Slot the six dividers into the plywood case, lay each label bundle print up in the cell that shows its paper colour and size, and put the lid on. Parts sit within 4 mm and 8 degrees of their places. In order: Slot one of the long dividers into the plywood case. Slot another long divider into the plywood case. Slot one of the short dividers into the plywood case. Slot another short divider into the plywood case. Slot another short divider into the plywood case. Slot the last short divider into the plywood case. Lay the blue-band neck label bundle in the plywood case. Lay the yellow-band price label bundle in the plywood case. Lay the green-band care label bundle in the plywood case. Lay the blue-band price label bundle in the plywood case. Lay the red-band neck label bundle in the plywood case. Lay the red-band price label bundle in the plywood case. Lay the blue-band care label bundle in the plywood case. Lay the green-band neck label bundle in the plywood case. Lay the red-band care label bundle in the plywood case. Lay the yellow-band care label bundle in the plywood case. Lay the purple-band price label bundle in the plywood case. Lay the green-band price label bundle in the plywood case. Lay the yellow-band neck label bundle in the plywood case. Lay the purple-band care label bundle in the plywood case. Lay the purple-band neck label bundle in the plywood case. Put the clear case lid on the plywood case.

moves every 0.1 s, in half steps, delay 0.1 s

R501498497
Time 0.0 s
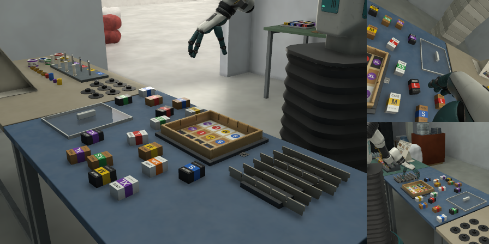C523 R521572579500600500403500474096t515488623i521606624m504606625r487607622l472604602e562472645

hold
Ri501500500r500489501l500498501
Ri502500500m501500500r500458494l502476507
Rm502500500r502436467l506446496
Rm502500500r503447447l507438468
Ri501500500r502475452l504460454
hold
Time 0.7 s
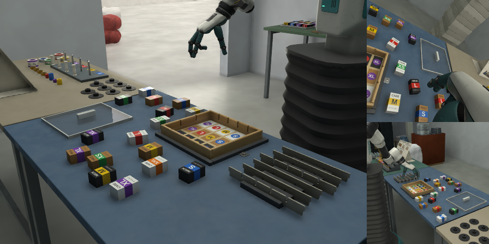C523 R521572579500600500403500474096t515488623i523606624m506606625r490540582l478542588e562472645

Rl501500485
Rt500501500i500499500m500499500r500500498l501500494
R501496497t500512501i500485501m500488500l501500496
R500494496
R500494496t500514501i500487500m500488500
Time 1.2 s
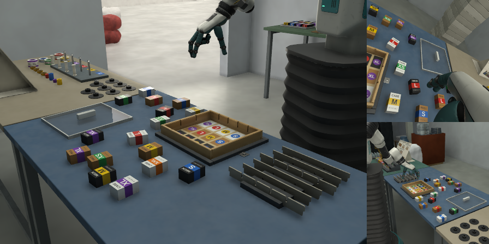C523 R521572579500600500403500474089t515494624i524597626m506600625r490540567l479539560e562472645

Rt500512500i500489500m500488500
Rt500513500i500488500m500488500
Rt500513500i500488500m500488500
Rt500512500i500488500m500488500
Rt500510500i500488500m500488500
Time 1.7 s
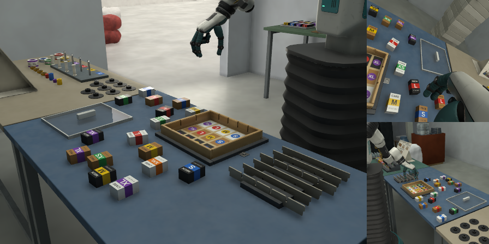C523 R521571579500600500403500474052t515513624i524578625m506582625r490540567l479539560e562471645

Rt500509500i500488500m500488500
Rt500509500i500489500m500488500
Rt500510500i500495500m500489500 B500501501
Rt500509500i500496500m500494500 B497506504
Rt500504500i500498500m500496500 B492515510
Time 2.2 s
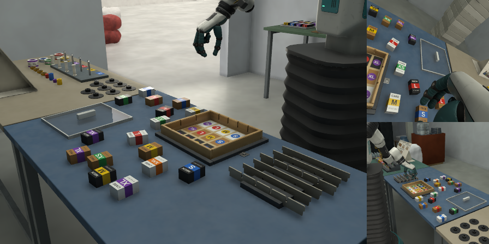C523 R521571578500600500404500474021t515528625i524563626m506564626r490540567l479539560e563471644

Ri500499500m500499500 B487525517
Rt500503499i500497499m500496499r500500499l500500499 B483533523
Rt500501500i500499500m500499500l501500500 B479540528
R502496495t500505499i500497499m500498499l500500499 B476545532
Rt501508498i499496499m500497499r500500497l500500498 B475547533
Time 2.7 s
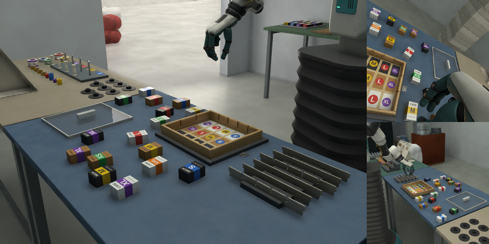C523 R532571556500600500406500466013t515532624i524560625m506560625r490540566l479539559e569470622

Rt500501500i500501500m500501500r500501500l500500501 B476547533
Rt500498501r500500501l500500501 B477544531
B479539528
Rr500500501 B482533524
B487525518
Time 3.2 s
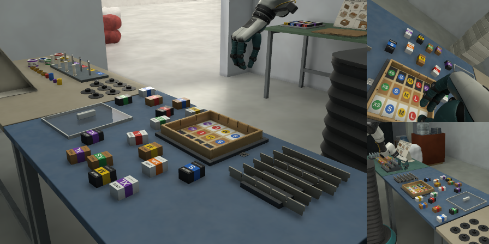C523 R550571526500600500410500456012t515533624i524561625m506561625r490540566l478539560e579472599

B492516511
B497507505
B499508505
B497517511
B493529518
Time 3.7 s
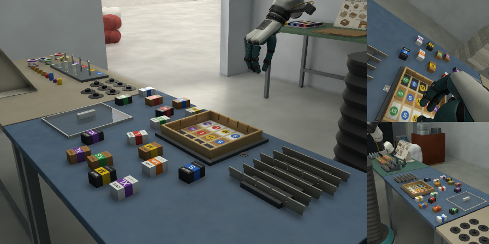C523 R555572518501600499412500453013t515533625i524561625m506561625r490540566l478539560e582472590

B490539525
B489547530
B488551532
B487554534
B486553535
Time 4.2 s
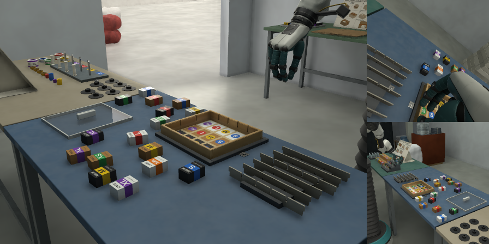C523 R573571488500600500417500444013t515533625i524561625m506561625r490540566l478539560e592471561

B487551533
B489545529
B491538525
B493529519
B496518512
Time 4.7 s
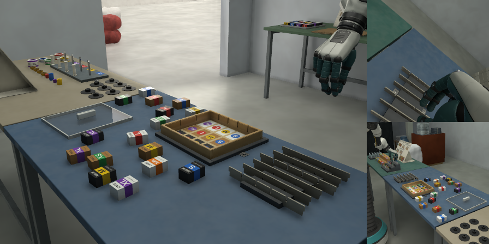C523 R594571460500600500424500435013t515533625i524561625m506561625r490540566l478539560e603472538

hold
hold
B500500500
hold
R504494494
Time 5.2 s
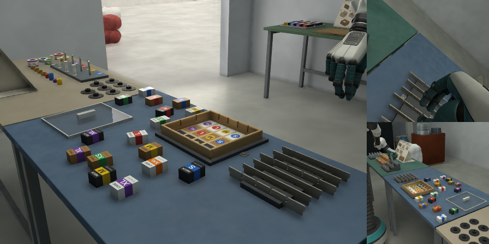C523 R595572457501600500425500434013t515533625i524561625m506561625r490540566l478539560e604472536

R499490492499502503500
R488490496496504501500
R477488500494506502500
R469486503493508503500
R463482503491510504500
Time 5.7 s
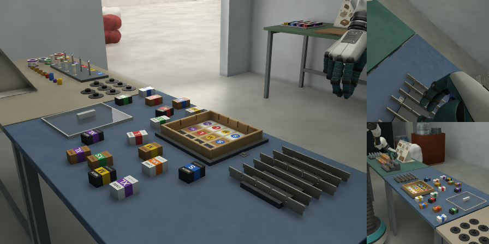C523 R592570457499600497423498436013t515533625i524561625m506561625r490540566l478539560e604473539

R458480503489512504500
R452476503489512504500
R449476507487514505500
R444476511486516503500
R439476515484518504500
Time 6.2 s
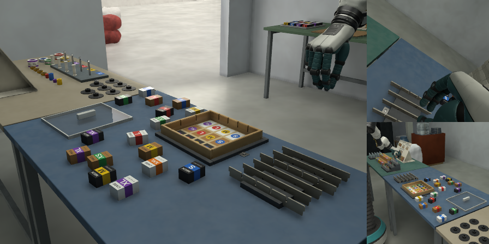C523 R582565458496599489418490444013t515533625i524561625m506561625r490540566l478539560e605479547

R435476520484518502500
R434478523482520503500
R433480528481520501500
R433484532481522501500
R434488534480522499500
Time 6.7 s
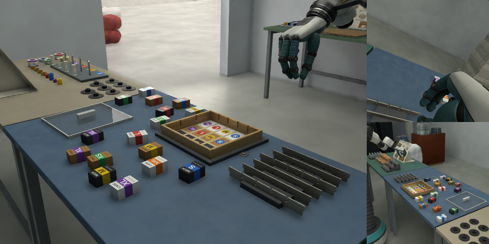C523 R565560463491596475410482460013t515533625i524561625m506561625r490540566l478539560e609492560

R437494537480522499500
R440500538478522498500
R443510537477522496500
R447518535477522491500
R451526534477522491500e526602507
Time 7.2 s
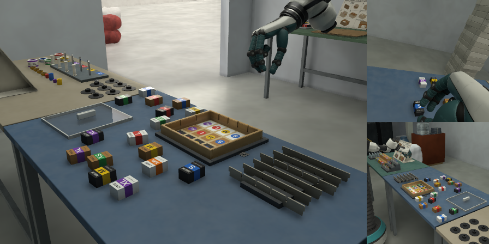C523 R548560473487590458404479484013t515533625i524561625m506561625r490540566l478539560e615519570

R455534528477520490500e527612498
R461542521479518489500e529612487
R466548517481514490500e523608476
R470550511489510494500
R472552506499506498500
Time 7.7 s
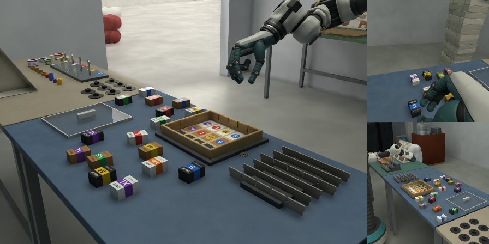C523 R537570480488582445401487502013t515533625i524561625m506561625r490540566l478539560e621545566

R475554501510500505500
R477554496521494509500
R481554490529490508500
R488552481530486506500
R497550469530482506500
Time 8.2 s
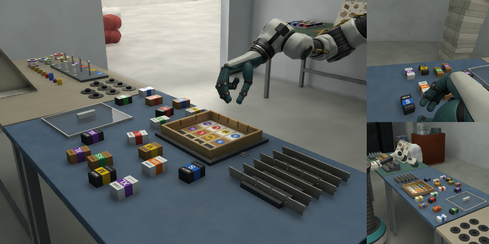C523 R531583480487588454401484498013t515533625i524561625m506561625r490540566l478539560e624563553

R503548458529480504500
R510544449528476500500
R516540440525474499500
R521534436523472500500
R524528433522472500500
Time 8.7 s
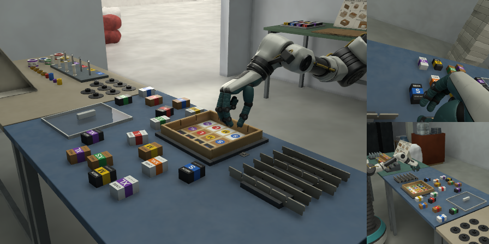C523 R533597469493597475405486473013t515533625i524561625m506561625r490540566l478539560e626577525

R525520431519470499500
R527516430519470499500
R527510432517470500500
R529506435515472499500
R528502440511474500500
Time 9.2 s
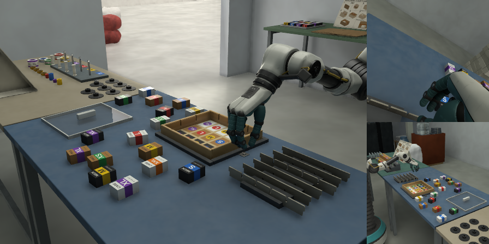C523 R539602452498600490415493448013t515533625i524561625m506561625r490540566l478539560e627579505

R527500447509476501500
R525498454509478501500
R521496460506482500500
R519494467504486500500
R514494475504490500500
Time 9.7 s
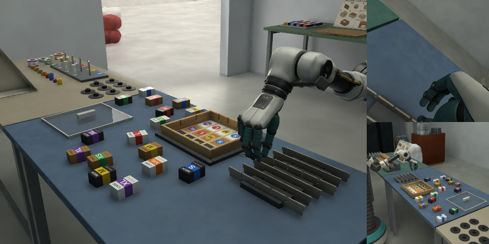C523 R544603440500600498426498433013t515533625i524561625m506561625r490540566l478539560e628578495

R511494483503492501500
hold
hold
R504496499500500500500
hold
hold
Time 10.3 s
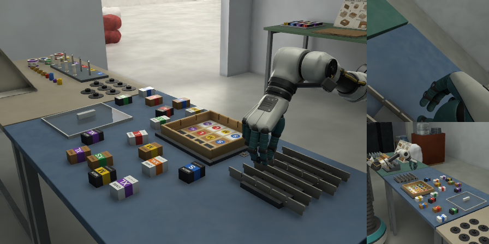C523 R546603437499600499429499429013t515533625i524561625m506561625r490540566l478539560e629577492

hold
hold
R504494500
R504492500
hold
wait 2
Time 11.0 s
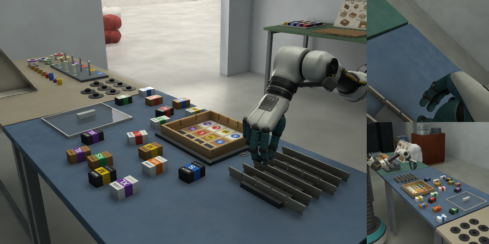C523 R546602437499600499429499429013t515533625i524561625m506561625r490540566l478539560e629577492

R501520502
R499544503
R501566502
R502572499
R502564499
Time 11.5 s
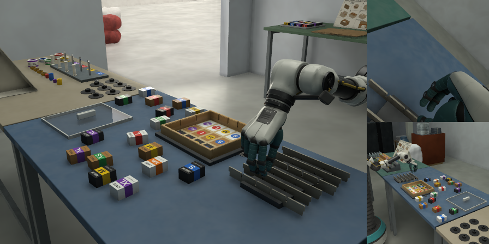C523 R545614438500600499429499429013t515533625i524561625m506561625r490540566l478539560e631579493

R502546499
R503522501
hold
R503498501
hold
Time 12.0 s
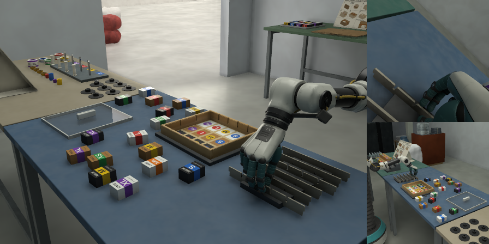C523 R545621438499600499429499429013t515533625i524561625m506561625r490540566l478539560e632580493

hold
Rt500507499i498496499m499495498
hold
Rt500507499m499495498
Rt501507499i499496499m499495498
Rt501506499i499496499
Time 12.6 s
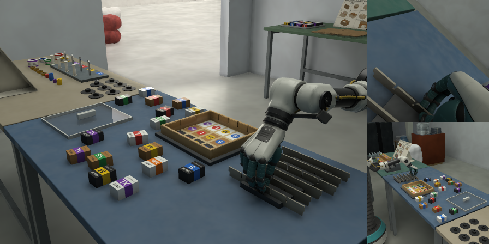C523 R545621438499600499429499429003t515539624i522557624m505556623r490540566l478539560e632580493

Rt501508498m500496498
Rt502511496i500496498m500495497
Rt501511496i500495498
Rt501512495
Rt501512495
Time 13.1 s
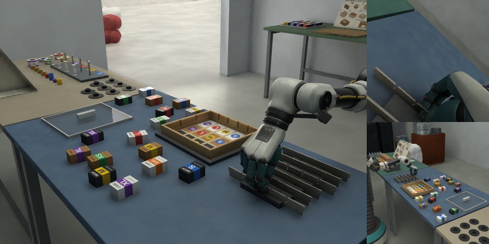C523 R545621438499600499429499429000t516542624i521556624m504554622r490540566l478539560e632580493

hold
hold
R501458504
R497426514
R481420546501502502500
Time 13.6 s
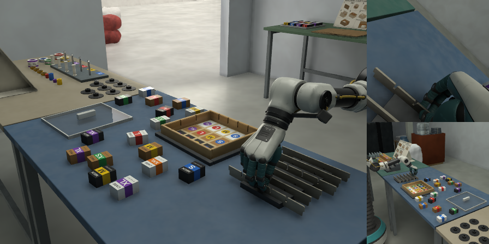C523 R545619438500600499429499429000t516542623i521556624m504554622r490540566l478539560e631580494

R467448581503500501500
R457472606503500501500
R455488611503500501500
R455494611503500501500
R455496611503500503500
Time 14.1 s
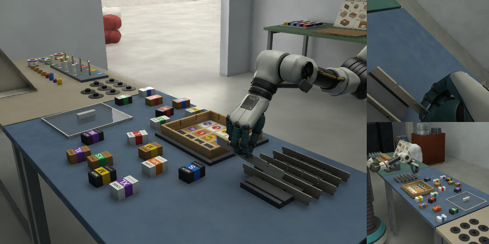C523 R536608460498600501429499430000t516542623i521557624m504554622r490540566l478539560e622575514

R455494611
R455496611
R453494612501500504500
R454496614503500503500
R454496614503500503500
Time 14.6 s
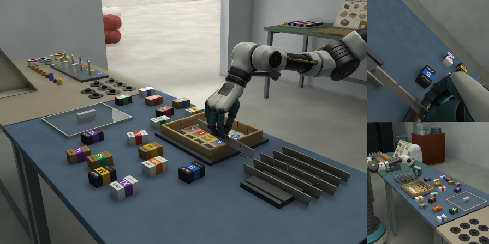C523 R524608488496600503429499429000t516542623i521557624m504554622r490540566l478539560e616565534

R456496609
R460500599501502504500
R467504581
R482504549
hold
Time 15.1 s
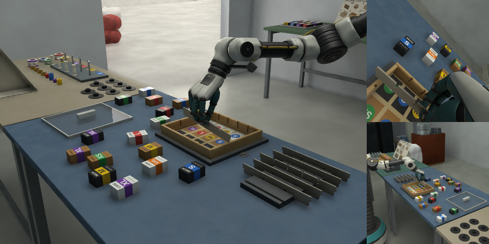C523 R513609513494600504429499430000t516542623i521557624m504554622r490540566l478539560e611557540

R503496501503500501500
hold
hold
hold
R503502501497494499500
